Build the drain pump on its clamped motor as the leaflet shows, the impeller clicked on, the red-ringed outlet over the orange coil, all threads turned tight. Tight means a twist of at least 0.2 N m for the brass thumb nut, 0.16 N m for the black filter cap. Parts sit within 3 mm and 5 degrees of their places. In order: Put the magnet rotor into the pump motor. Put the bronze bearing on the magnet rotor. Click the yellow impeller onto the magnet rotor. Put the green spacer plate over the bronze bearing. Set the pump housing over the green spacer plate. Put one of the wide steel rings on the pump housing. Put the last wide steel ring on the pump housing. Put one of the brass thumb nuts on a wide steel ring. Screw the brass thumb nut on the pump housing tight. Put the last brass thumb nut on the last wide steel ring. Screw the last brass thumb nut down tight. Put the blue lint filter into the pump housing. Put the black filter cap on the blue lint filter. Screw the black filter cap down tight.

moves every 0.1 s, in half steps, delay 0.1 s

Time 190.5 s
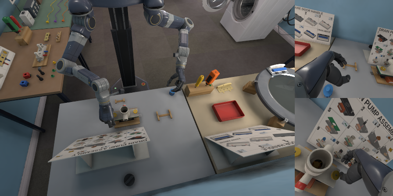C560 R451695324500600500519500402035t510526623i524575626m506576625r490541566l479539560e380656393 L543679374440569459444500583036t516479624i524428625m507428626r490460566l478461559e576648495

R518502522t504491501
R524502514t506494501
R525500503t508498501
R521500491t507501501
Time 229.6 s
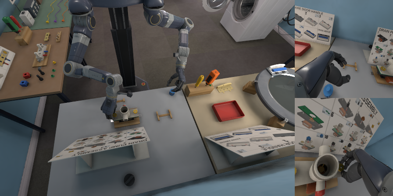C560 R451696332499600500463500407011t508533622i525565625m506553621r490543556l478542551e391658390 L543679374440569459444500583036t516479624i524428625m507428626r490460566l478461559e576648494

Rt504490500i500509500m501515502r500498502l500499501
Rt507488501i499506500m501519503r500498506l501498505
R504500502t508488502m501520504r500499505l500499504
Rt504496501m500507502r500499503l500499503
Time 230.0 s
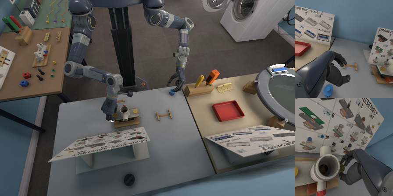C560 R452696332499600500464500407033t513523623i524572625m506569623r490541559l479540554e391658390 L543679374440569459444500583036t516479624i524428625m507428626r490460566l478461559e576648495

Rt501500501m500500501r500500502l500500502
R503498503502486499500r500500502
R507498502502470499500r500500502l500500502
R506498501500458500500r500500502
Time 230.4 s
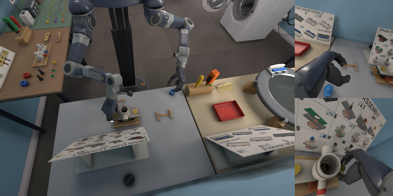C560 R453696332500600501471501404036t515521624i524572625m507572625r490541562l478540556e391658390 L543679374440569459444500583036t516479624i524428625m507428626r490460566l478461559e576648495

R501498502499448498500t500501500r500500502l500500502
R498500504499434498500r500500502e445494518
R497500505502418499500r500500502
R497498503502410499500l501499501
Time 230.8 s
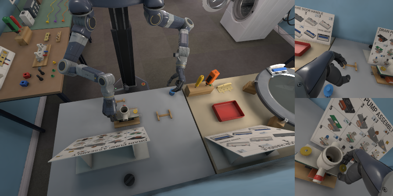C560 R454696333499600501515501401036t515522624i524572625m507572625r490540565l478540558e382658394 L543679374440568459444500583036t516479624i524428625m507428626r490460566l478461559e576648495

R496496501499408498500l501499501
R497496500499434498500e471478503
R497498500499472498500
R498498501
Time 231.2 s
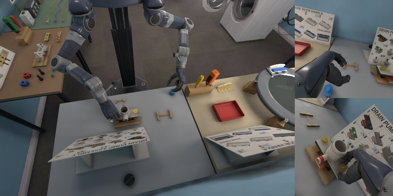C560 R453695333499600500565501424035t515522624i524572625m507572625r490540566l479539559e372654396 L543679374440569459444500583036t516479624i524428625m507428626r490460566l478461559e576648495

Rt500502500m500499501
Rt500510500i500491501m500491501
Rt500512500i500489500m500488500
Rt500512500i500488500m500487500
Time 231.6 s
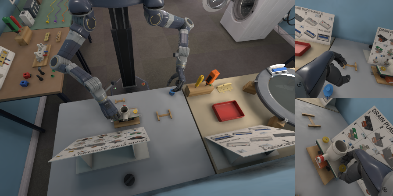C560 R453695333500600500565500424022t515529625i524565626m507565626r490540566l479539559e372654396 L543679374440569459444500583036t516479624i524428625m507428626r490460566l478461559e576648495

Rt500504498i499498499m500497498
Rt501517494i499495498m499492495r500500498l500501498
Rt503529487i498490495m499486492r500500497
Rt503530487i498488495m499484493l501500497
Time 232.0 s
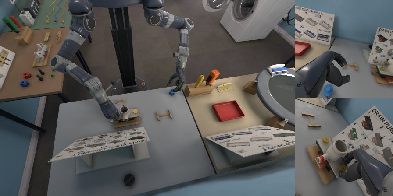C560 R453696333500600500565500424018t515531624i524562625m506565625r490540565l479539558e372654396 L543679374440569459444500583036t516479624i524428625m507428626r490460566l478461559e576648495

Rt502522492i498492497m499488495r500500497l501500498
R500498500500512500500t503524490i498492497m499486494r500500497l501500498
R500498500500530500500t503527488i498490496m499485493l500500498
R499498498500546500500t504530487i498489496m499484493r500500497l500500498
